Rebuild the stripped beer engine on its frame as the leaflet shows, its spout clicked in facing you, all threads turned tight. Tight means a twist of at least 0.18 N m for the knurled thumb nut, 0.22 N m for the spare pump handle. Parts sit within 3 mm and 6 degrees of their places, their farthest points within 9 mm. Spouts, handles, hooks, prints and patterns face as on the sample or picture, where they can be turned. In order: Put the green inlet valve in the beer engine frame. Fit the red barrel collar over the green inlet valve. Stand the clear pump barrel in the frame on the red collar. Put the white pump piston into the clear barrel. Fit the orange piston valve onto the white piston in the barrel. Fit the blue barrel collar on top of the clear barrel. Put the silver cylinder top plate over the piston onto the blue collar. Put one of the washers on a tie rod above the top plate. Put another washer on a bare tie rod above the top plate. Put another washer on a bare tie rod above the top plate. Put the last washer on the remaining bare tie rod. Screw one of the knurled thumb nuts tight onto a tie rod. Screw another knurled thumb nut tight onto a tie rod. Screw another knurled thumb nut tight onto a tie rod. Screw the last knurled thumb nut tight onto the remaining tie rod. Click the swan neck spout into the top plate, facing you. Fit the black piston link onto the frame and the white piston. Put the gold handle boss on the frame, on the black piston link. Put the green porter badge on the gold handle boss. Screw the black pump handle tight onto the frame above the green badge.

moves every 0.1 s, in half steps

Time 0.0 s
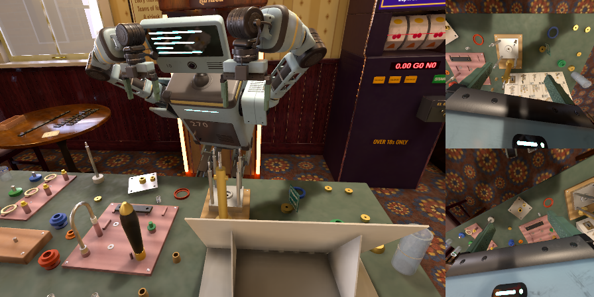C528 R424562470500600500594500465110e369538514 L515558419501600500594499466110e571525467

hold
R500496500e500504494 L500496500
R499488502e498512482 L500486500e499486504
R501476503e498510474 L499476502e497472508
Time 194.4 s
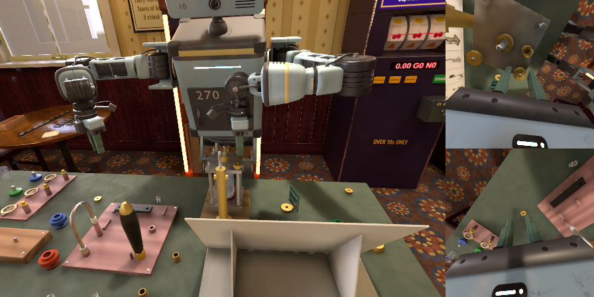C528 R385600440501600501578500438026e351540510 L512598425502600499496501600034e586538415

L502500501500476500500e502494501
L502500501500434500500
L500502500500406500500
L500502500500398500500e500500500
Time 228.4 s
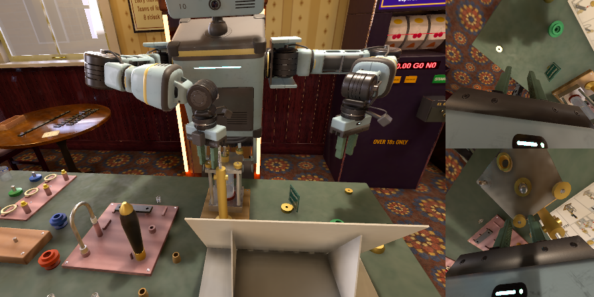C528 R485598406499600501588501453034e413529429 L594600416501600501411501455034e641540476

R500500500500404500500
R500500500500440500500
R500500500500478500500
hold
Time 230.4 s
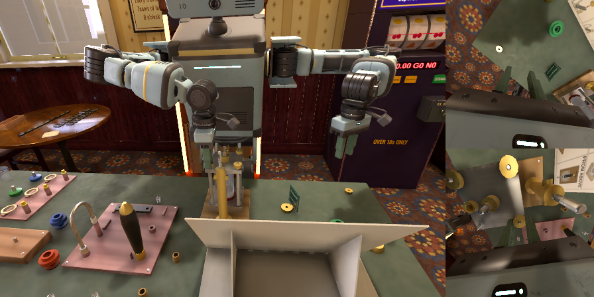C528 R485598407499600500484500401023e414526430 L594600416501600501411501455034e641540476

R501500498500604500500
R501500496502604501500e506484502
R501500496502606501500
R499500496500606500500
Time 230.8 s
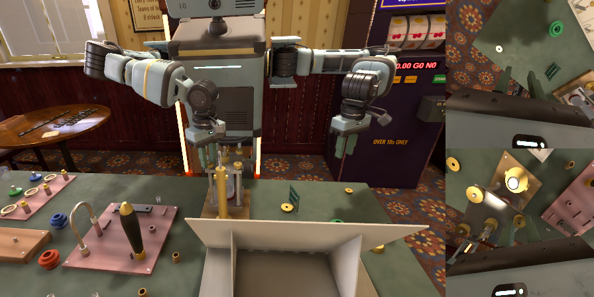C528 R485598407499600501418500442023e415523430 L594600416501600501411501455034e641540476

R499500496497604501500
R499500496499604502500
R499500496499604502500e509478503
R498500495499604502500
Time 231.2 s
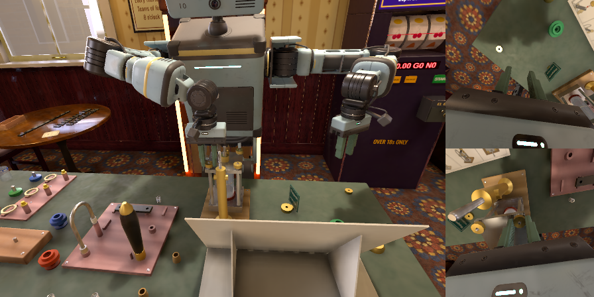C528 R485598407500600501401499517023e416520430 L594600416501600501411501455034e641540476

R498500495499604502500
R498500495499598502500
R497500497499562502500
hold
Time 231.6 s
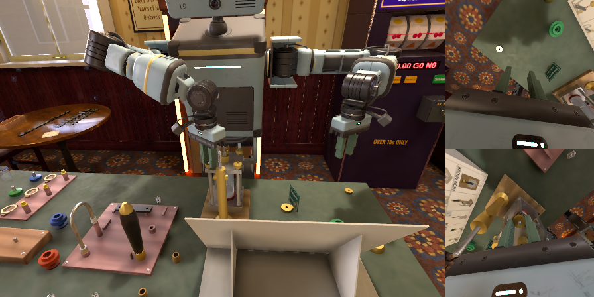C528 R485598407500600501431499573023e418517431 L594600416501600501411501455034e641540476

R497500497499506502500
hold
R497500497499502502511 L500502500500498500508
L504506501500488500500
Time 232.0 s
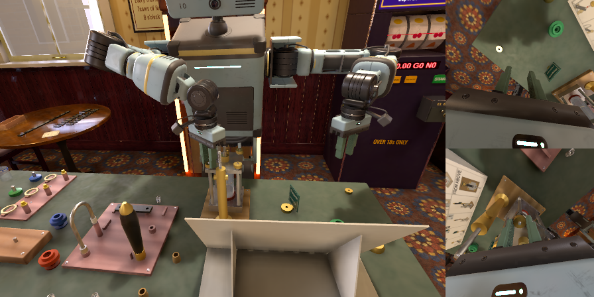C528 R485598407499600501433499574025e418517431 L594600416501600501411501455034e641540476

R498498499 L507514504500476500500
R500490500 L514528509500454500500
R497478501 L521540513500434500500
R490464503 L523546514500424500500
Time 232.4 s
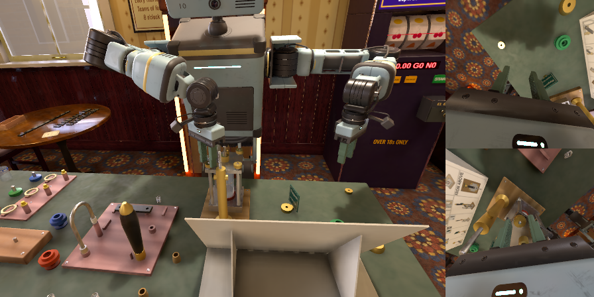C528 R485596406499600501433499574034e417516431 L597606418501600501431501428042e642541479

R481456506 L523548514500420500500
R462466512 L525548515500418500500
R440482520e445478526 L525548515500418500500
R419498527 L525548515500416500500
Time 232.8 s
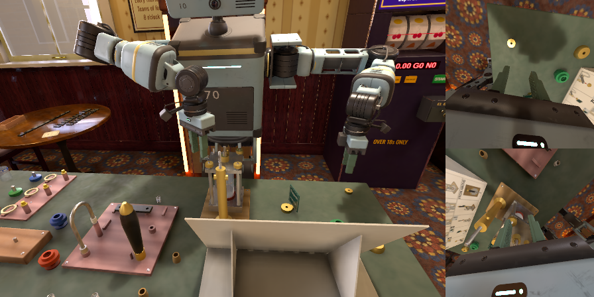C528 R476589409499600501433499574034e409511435 L602617421501600501485501401042e642541482

R405508531 L523546514500416500500
R395514534 L522546516500418500500e499506515
R393514535500500500500e403506554 L525548515500418500500e500506513
R393514535e408506566 L523546514500420500500e499504508
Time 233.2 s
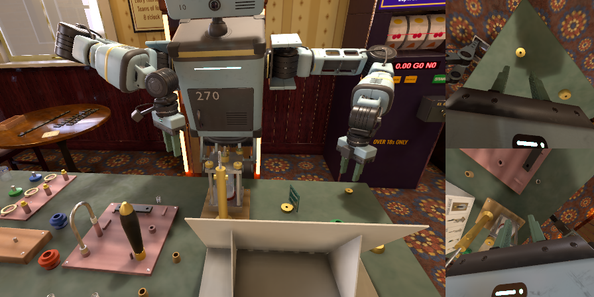C528 R454592417500600501433499574034e388511446 L607628425501600502547501411042e642542485

R393510533e412510573 L521540512498428499500e499500504
R392518537e414522578 L515534512500446500500e497502501
R391512535e418524586 L509518505500466500500e499502502
R393512535e419538595 L505508504500484500500
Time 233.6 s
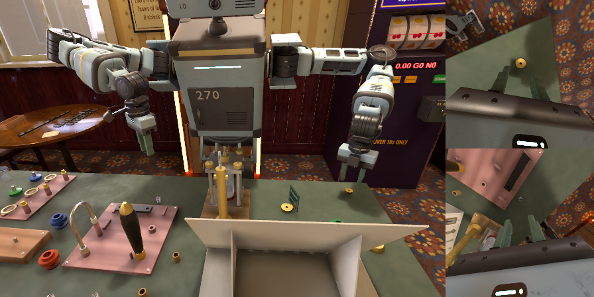C528 R431594425500600501433500574034e369515464 L611634427501600501579500438042e643543486

R393514535e426556599 L502502501
R390514536
R391514535e445560610 L500500500500500500500
R393512535 L500500500
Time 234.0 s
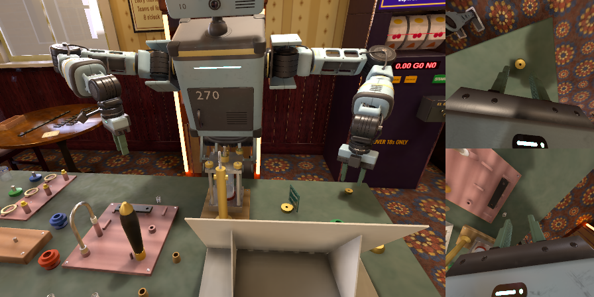C528 R407597433501600501433500574034e355528487 L611635427501600501580500440042e643543486

R399512535
R412508529
R429508522
R453506514
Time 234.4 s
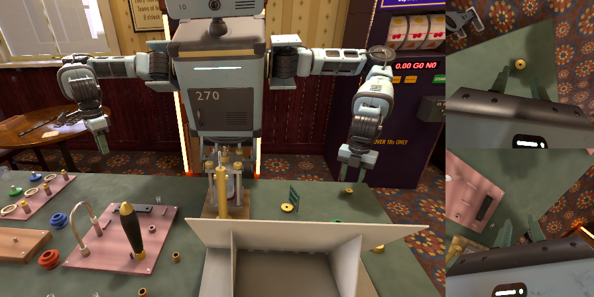C528 R388600439501600501432501574034e351538506 L611635427501600501580500440042e643543486

R472504507
R488502504
hold
hold
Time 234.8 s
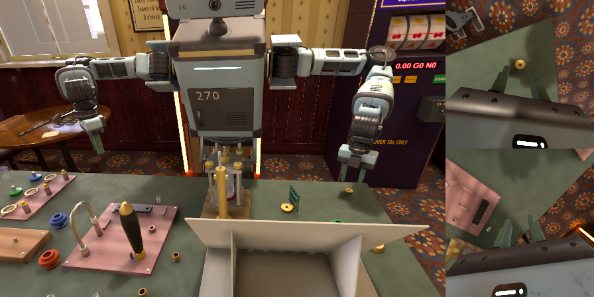C528 R385600440501600501432500574034e351540510 L611635427501600501580500440042e643543486

hold
L500512500
L502524501500498500500
L501538503
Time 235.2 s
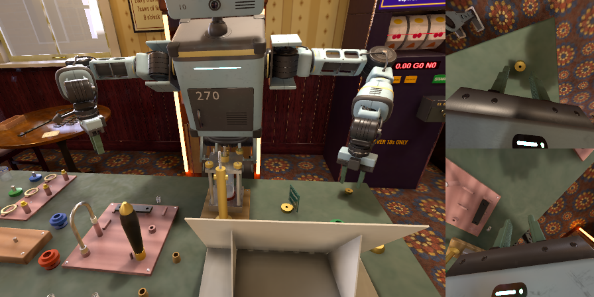C528 R385600441501600501432500574034e351540509 L611637427501600501580500440042e642543485

L501546503500498500500
L502540501
L500526500
L498512499
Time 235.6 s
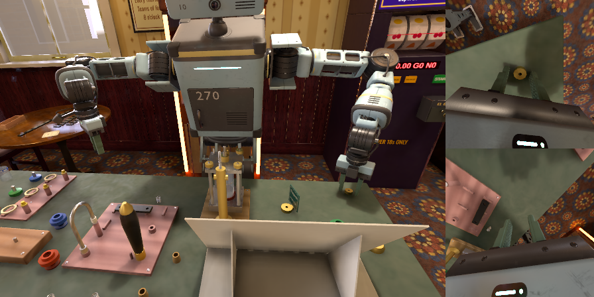C528 R385600440501600501432500574034e351540509 L611646427501600501581500441042e642545480

hold
L500500500
L500500500500500500460
L500500500500500500460
L500500500500500500460
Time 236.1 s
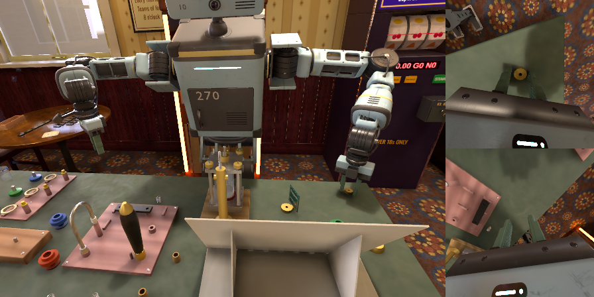C528 R385600440501600501432500574034e351540509 L611646427501600501581500441026e642545480

hold
hold
hold
L500490500
L496476499500498500500
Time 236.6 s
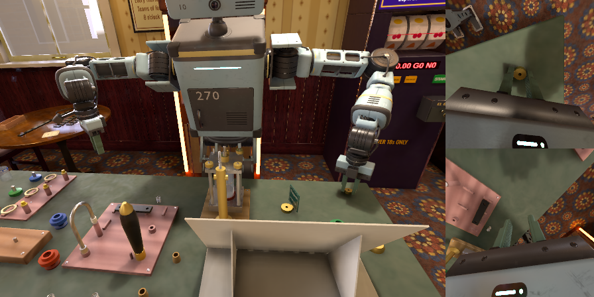C528 R385600440501600501432500574034e351540509 L611645427501600501581500441024e642545480

L484458492500494500500
L468446487500490500500
L445444481500484500500
L422446473500478500500
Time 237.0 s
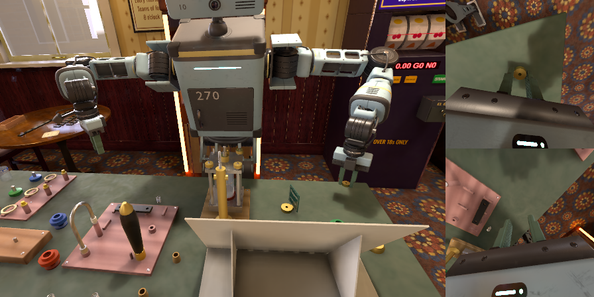C528 R385600441501600501432500574034e351540509 L604635425501600500585499448024e642544480

L407446470502472501500
L402448473502470501500e482496428
L398448478500468500500e476492422
L397448480500468500500e469492418
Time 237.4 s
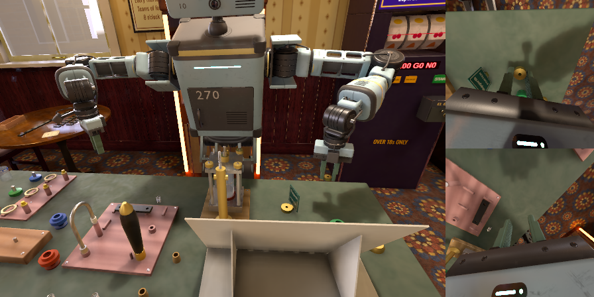C528 R385600440501600501432500574034e351539509 L583623418501600501595499468024e638543465

L398448484500468500500e461494415
L396446488499468502500e456488417
L397448492501468503500
L396448496502468501500
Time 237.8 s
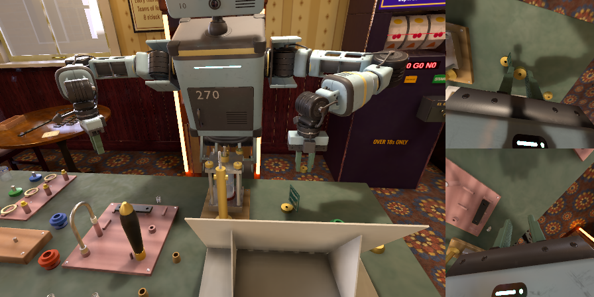C528 R385600440501600501432500574034e351539509 L563613415501600500599499488024e628541447

L395448498500466500500
L396446502500466500500e425474422
L398446507500468500500e421470429
L397446511499468502500e414470435
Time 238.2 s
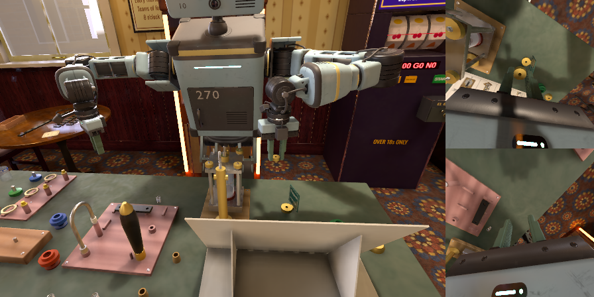C528 R385600440501600501432500574034e351539509 L537599415502600500599498516024e611536429

L397448516501468503500e412470442
L399450518502468501500e406468449
L400450521500468500500
L402458526500468500500
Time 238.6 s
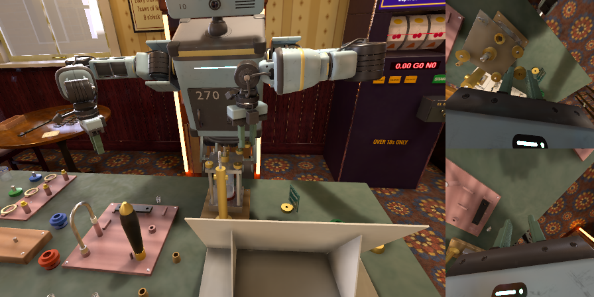C528 R385600440501600501432500574034e351539509 L515588419502600500592498539024e590529417

L406478529500470500500
L412500529500472500500
L426520525499478502500
L442530520499482502500e437508491
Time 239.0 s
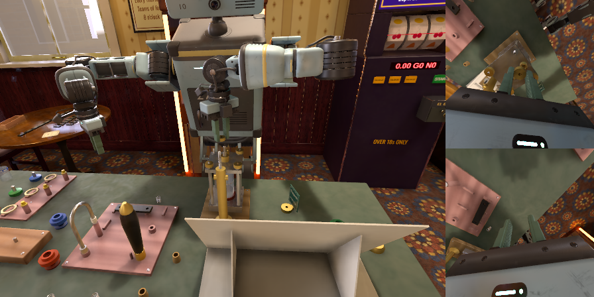C528 R385600440501600501432500574034e351539509 L495587425502600500582498557024e570527412

L463528515499488502500e457508496
L480518510500494500500e475504498
R500500500 L490510503
L497502501500498500500
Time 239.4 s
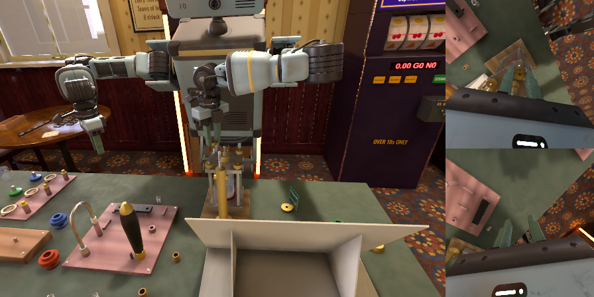C528 R385600440501600501432500574034e351539509 L490591427502600500578499562024e563528412

hold
hold
L501500498
hold
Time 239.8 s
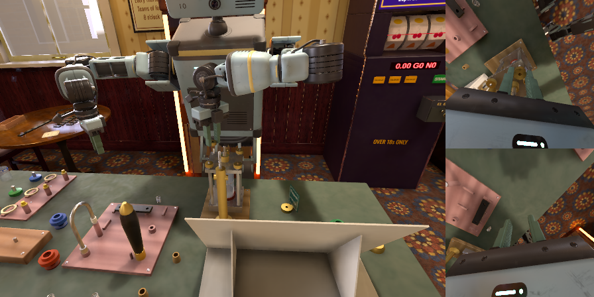C528 R385600440501600501432500574034e351539509 L490591427502600499578499563024e563528412

L500504500
L500512500
L498516499
L499516497
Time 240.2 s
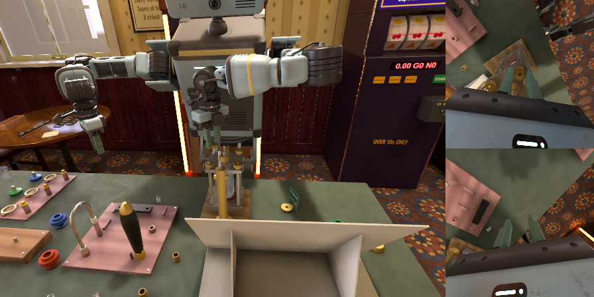C528 R385600440501600501432500574034e351539509 L490594427502600500578499563024e563530412

L501512498499502502500
hold
L500508500500500500500
hold
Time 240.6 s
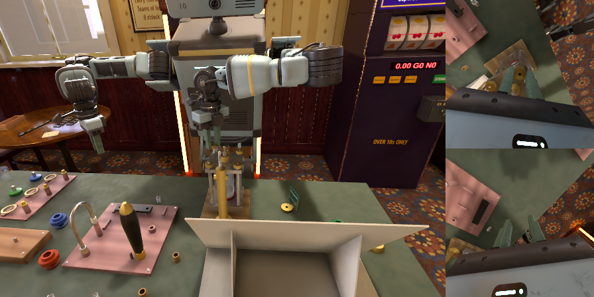C528 R385600441501600501432500574034e351539509 L490594427501600499578499562024e563530412

hold
L500504500
L500500500
L500494500
L500490500
hold
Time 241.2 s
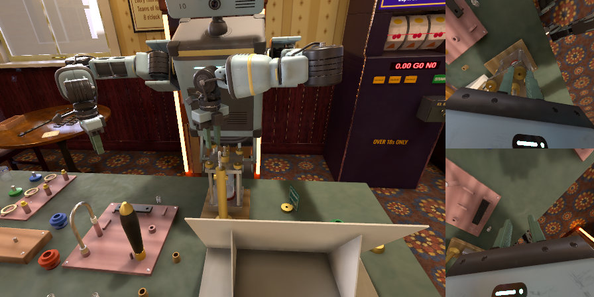C528 R385600440501600501432500574034e351539509 L490593427501600499578499562024e563530412

hold
L501500498
hold
hold
